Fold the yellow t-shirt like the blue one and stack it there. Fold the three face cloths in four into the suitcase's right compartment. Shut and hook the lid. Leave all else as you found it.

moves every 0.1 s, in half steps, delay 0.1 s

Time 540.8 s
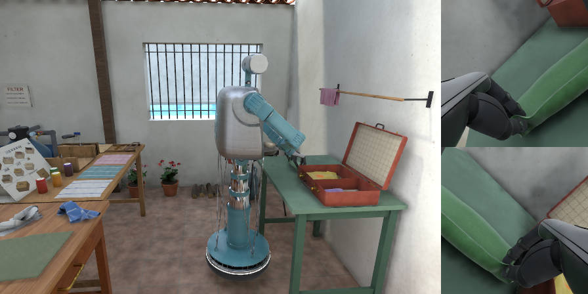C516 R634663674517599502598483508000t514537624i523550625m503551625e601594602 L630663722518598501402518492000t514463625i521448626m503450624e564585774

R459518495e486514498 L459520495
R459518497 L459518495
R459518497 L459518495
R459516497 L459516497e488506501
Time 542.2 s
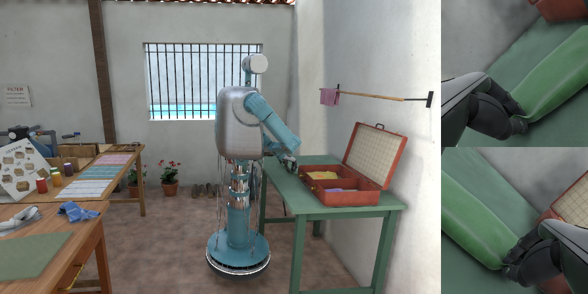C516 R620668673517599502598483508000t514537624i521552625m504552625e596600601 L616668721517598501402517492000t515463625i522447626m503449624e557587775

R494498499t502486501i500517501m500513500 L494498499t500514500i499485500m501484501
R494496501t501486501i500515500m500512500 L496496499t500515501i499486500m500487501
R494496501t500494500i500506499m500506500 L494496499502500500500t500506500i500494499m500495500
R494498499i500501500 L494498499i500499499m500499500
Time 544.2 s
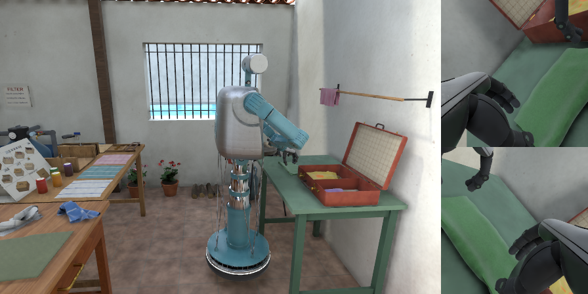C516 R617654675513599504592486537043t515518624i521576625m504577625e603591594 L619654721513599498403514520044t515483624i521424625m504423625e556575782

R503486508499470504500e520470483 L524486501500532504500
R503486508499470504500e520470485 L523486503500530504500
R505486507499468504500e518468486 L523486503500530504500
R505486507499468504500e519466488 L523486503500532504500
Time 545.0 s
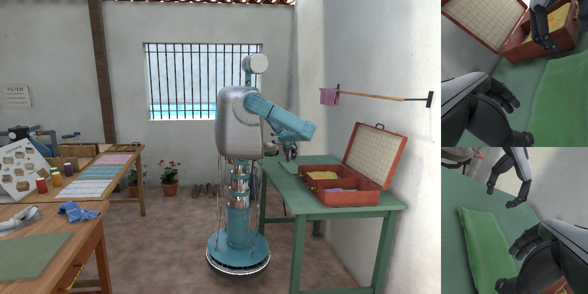C516 R619649678506600507571491570043t515518624i521576625m504577625e611579589 L628649721507600495418509557044t515483624i521424625m504423625e565562783

R500500500500500500500
hold
hold
hold
R500502500
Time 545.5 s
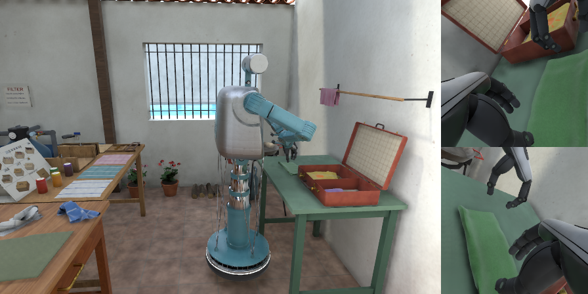C516 R619649678506600507571491570043t515518624i521576625m504577625e611579589 L628649721507600495418509557044t515483624i521424625m504423625e566562783

hold
hold
hold
R501504506498486500500 L507504491502514502500
R499508510496472502500 L514510482502528504500
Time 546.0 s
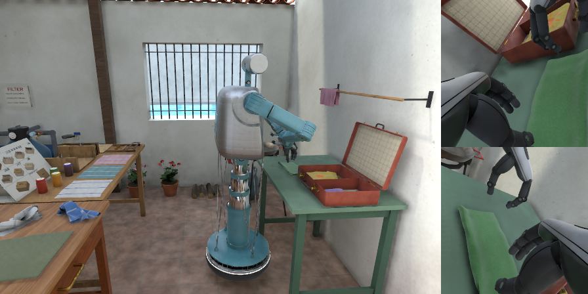C516 R619649678506600507571491570043t515518624i521576625m504577625e611579589 L628649721507600495418509557044t515483624i521424625m504423625e565562783

R501510512494468503500 L522510481504534503500
R499510512494468503500 L520510481504534503500
R497508512496466502500 L518508482504534503500
R499508510496468502500 L520508483504532501500
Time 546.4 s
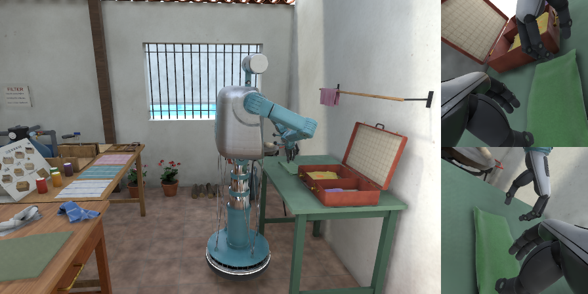C516 R619651680504600504554495584043t515518624i521576625m504577625e613574591 L631651717504600496433506574044t515483624i521424625m504423625e579555777

R501508510496474502500 L521506487502526502500e558470449
R499506508496480502500 L511506491502520502500e531494470
R497504506498482502500 L505506493502516504500e516502482
R499504506498484502500e503488512 L507506491502516502500
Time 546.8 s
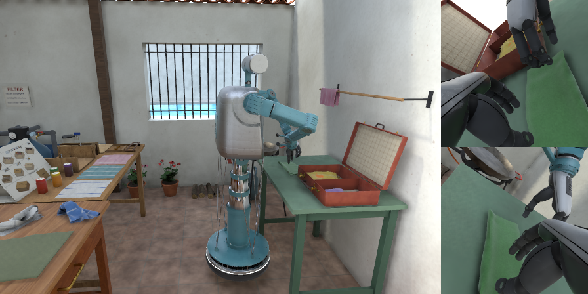C516 R618653682502600502536498593043t515518624i521576625m504577625e616569596 L634652715502600497449503586044t515483624i521424625m504423625e591548766

R501506508496478502500e502488520 L512508486504522501500
R499510512496472502500e504478534 L514512480504528503500e530506462
R499520526498468500500e501476558 L512518466502532502500e527522460
R495530543498468500500e492478586 L506530453500532502500e523538461
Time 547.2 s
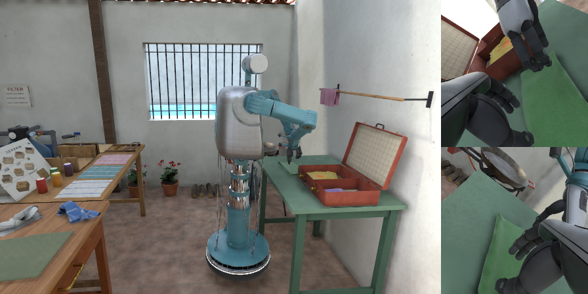C516 R618654684500600500521500598043t515518624i521576625m504577625e617565600 L636654712500600500463500593044t515483624i521424625m504423625e596549760

R495528545498472502500e487480590 L502530453500528500500e518538464
R502520536500480500500e486494564 L502522464500520500500e513530472
R504516530502486498500e487530522 L500518470500516500500e507524477
R499516526502486498500e483558496 L503516471500514500500e507524479
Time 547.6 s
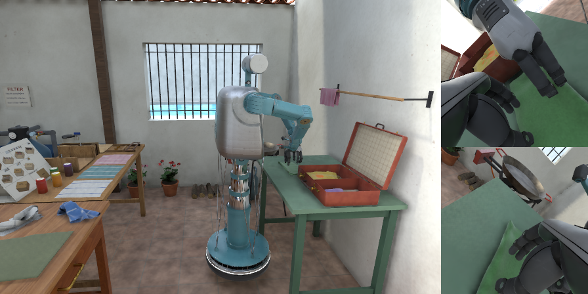C516 R618660692499600499501501600043t515518624i521576625m504577625e615562617 L637660703499600500482500598044t515483624i521424625m504423625e600556753

R499520522500486500500 L501520476500514500500e505528479
R499536512500490500500 L500534486e498540484
R500544504e471564495 L500544496e491548489
R500532500e479542495 L500530500
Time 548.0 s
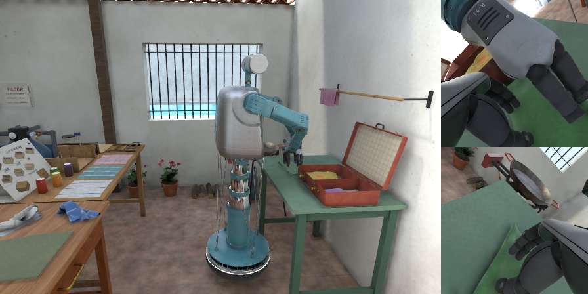C516 R618665697500600499492501600043t515518624i521576625m504577625e611574616 L637665698499600500491500600044t515483624i521424625m504423625e601562748

L500512500
hold
R498500500i500501500
hold
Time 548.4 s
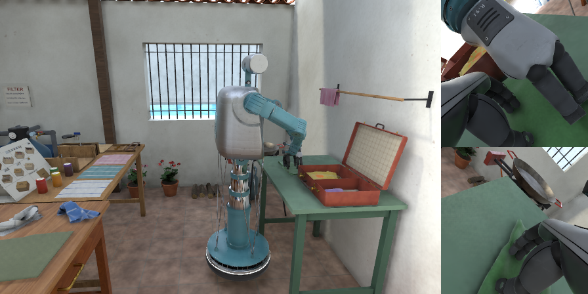C516 R618669697500600500491500600043t515518624i521576625m504577625e608580616 L637669698499600500491500600044t515483624i521424625m504423625e600567748

hold
hold
R500502500
R500504500 L500502500
R500504500 L500504500
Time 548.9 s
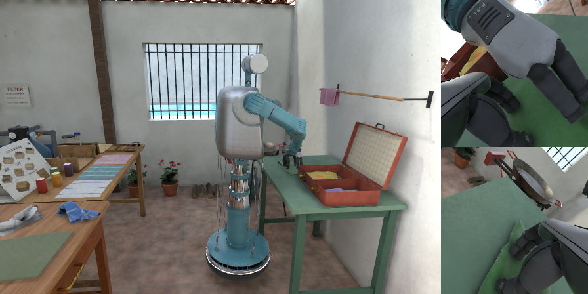C516 R618669697500600500491500600044t515518624i521576625m504577625e608580616 L637669698499600500491500600044t515483624i521424625m504423625e600567748

Ri500501500 L500504500
R500502500
R500504500i501502500 L500502500
Li500499501
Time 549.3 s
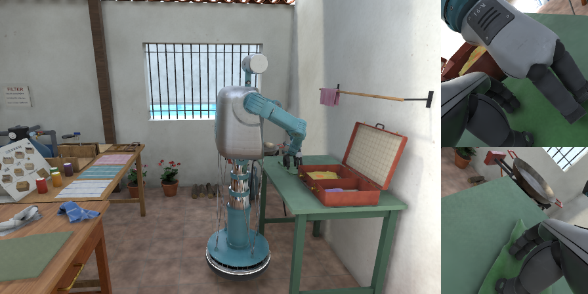C516 R618669697500600500491500600043t515518624i521576625m504577625e608580616 L637669698499600500491500600044t515483624i521424625m504423625e600567747

hold
hold
Rt500503500i500498500m500497500 Lt500496500i500503500m500503500
R500502500t500504500i500496500m500496500 L500502500t500495500i500506500m500505500
R500504500t500504500i500496500m500496500 L500504500t500495500i500506500
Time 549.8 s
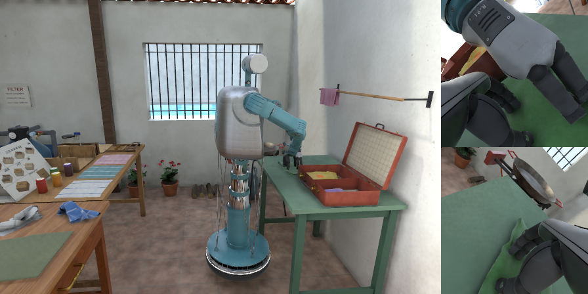C516 R618669697500600500491500600041t515519624i521575625m504575625e608580616 L637669698499600500491500600041t515481624i521425626m504425625e600567747

Rt500504500i500496500m500496500 Lt500495500i500506500m500505500
R500504500t500504500i500496500m500496500 Li500507499m500505500
Ri500496500m500496500 Lt500496500i500507499m500505500
Rt500504500i500496500m500496500 L500504502t500495500i500506500m500505500
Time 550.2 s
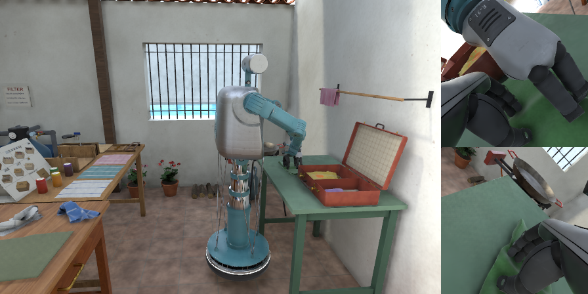C516 R618670697500600500491500600033t515522624i521570625m504571625e608581616 L637669698499600500491500600030t515477625i521433625m504432625e600567747

R500506498t500504500i500496500m500496500 Lt500495500i500505500m500504500
Rt500504500i500496500m500496500 Lt500494500i500505500m500504500
Rt500505500i500496500m500496500 L500504500t500494500i500506500m500504501
Rt500505500i500495500m500495500 Lt500494500i500506500m500504501
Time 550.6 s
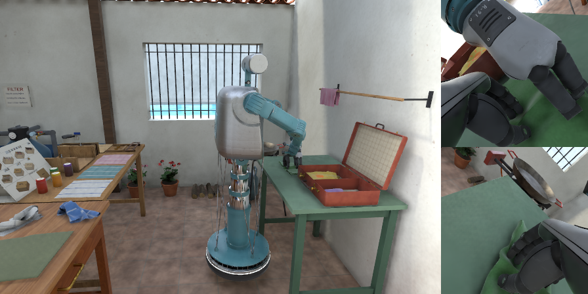C516 R618670697500600500491500600027t515525625i521566625m504567625e607581616 L637669698499600500491500600020t516473625i521438626m504437625e600567747

Rt500506500i500495500m500495500 Lt499493499i500507499m500505500
R500504498t501506500i500495500m500495500 Lt499493499i500508499m500506499
Rt501507500i500494500m500495500 Lt500493499i500507499m500506499
Rt501508499i500494499m500494499 Li500507500m500505500
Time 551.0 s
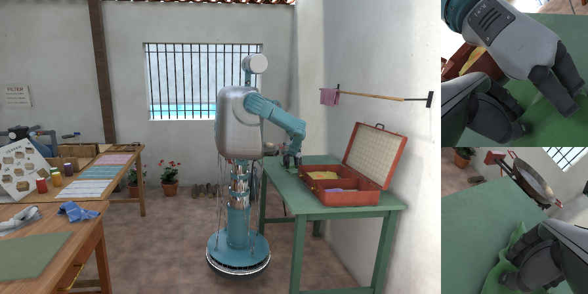C516 R618669697500600500491500600019t515528625i521562626m504563626e608581616 L637669698499600500491500600010t515468625i521444626m504443625e600567747

R500506498t501503499i500493499m500494499 Lt500499500i500503499m500505500
Ri500493500m500494500 Lm500506500
Rt500502499m500494500 Lm500507499
Ri500493499m500493499 Lm500507499
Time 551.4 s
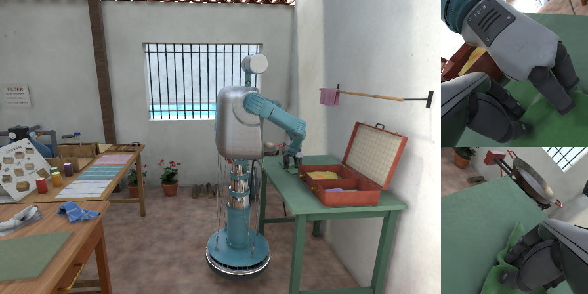C516 R618669697500600500491500600013t515529625i521556626m504558626e608581616 L637669698499600500491500600008t516469625i521445626m504446627e600567747

R500506498i500492499m500493499 L500504504t500489497i499506498m500504497
Rm500493499 Lt501479493i499513495m501507495
Ri500494498m500493499 Lt502470488i498519492m501510494
R500506496t501510498i499495498m500496498 Lt502470488i498518492m501511494
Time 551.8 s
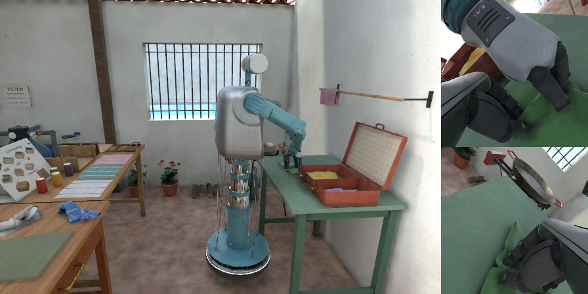C516 R618669697500600500491500600009t515527625i522550625m504553627e608581616 L637669698499600500491500600003t517466625i522448625m504447626e600567747

Rt502522494i498489495m501493496 Lm500511494
Rt503531489i497483492m501490494 L500504502
Rt504533488i498482491m501489494 Lt501472488i496517492
Lm501510495
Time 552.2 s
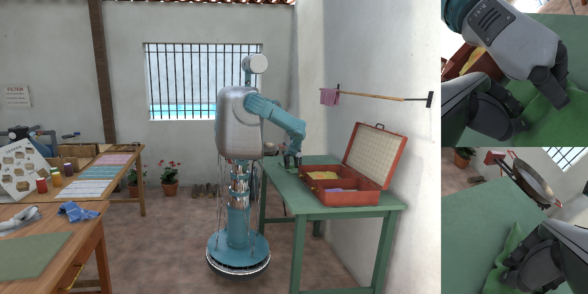C516 R618669697500600500491500600004t515530625i521547625m504550625e608581616 L637669698499600500491500600000t518464625i523449625m503450625e600567747

Li497518492
hold
R500504498 Lt502471487i499519491
hold
R500506498
Rt504530488m500490495
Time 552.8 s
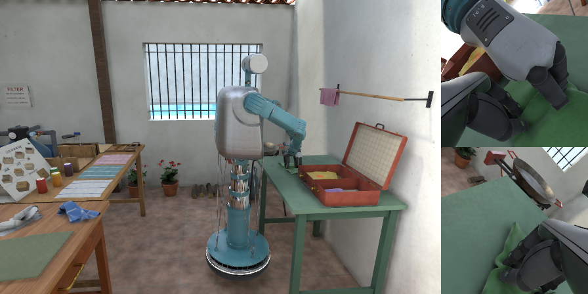C516 R618669697500600500491500600003t514531625i521548625m505550625e608580616 L637669698499600500491500600000t516464625i521449626m502451625e600567747

hold
hold
Rt504531488
hold
hold
Ri498480490
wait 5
R500502498 L502502502
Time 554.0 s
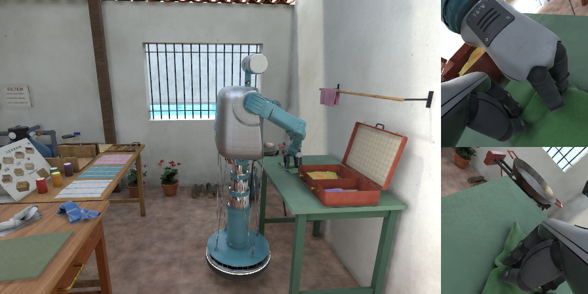C516 R618669697500600500491500600002t514532625i521548625m502549625e608581616 L637669698499600500491500600000t517464625i521449626m502451625e600567747

R500500500 L502498500
R500494502e497506494 L500494498
R500488502e499506492 L500488498e497494508
R500484502e503498492 L500482496e497490510
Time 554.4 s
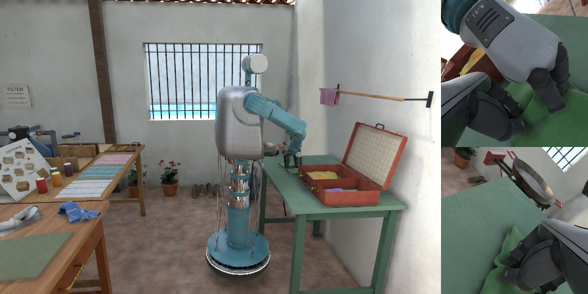C516 R618668697500600500491500600001t514532625i521549625m502548625e608581616 L637668698499600500491500600000t517464625i521449626m502451625e600566747

R500480504e507492493 L500478498
R500474504m503491496e509492491 L500474498
R498468502e508494487 L500470496
R500464502m502491495e506494483 L500466498
